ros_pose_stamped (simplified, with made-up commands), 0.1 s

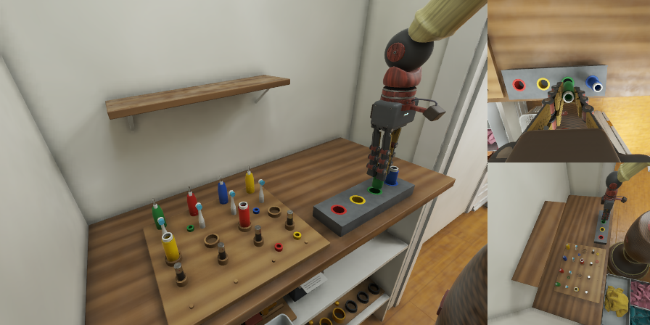R 409 -86 105, -1 0 -100, -19 -98 0, 23. Base. Camera 220 510 432, 70 -54 -47, -64 -76 -7
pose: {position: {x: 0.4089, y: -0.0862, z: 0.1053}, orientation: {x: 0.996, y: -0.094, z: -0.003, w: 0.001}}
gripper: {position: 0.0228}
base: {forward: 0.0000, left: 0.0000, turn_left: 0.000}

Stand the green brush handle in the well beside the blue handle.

pose: {position: {x: 0.4116, y: -0.0850, z: 0.0999}, orientation: {x: 0.996, y: -0.094, z: -0.004, w: 0.001}}
gripper: {position: 0.0000}
base: {forward: 0.0001, left: 0.0001, turn_left: 0.000}
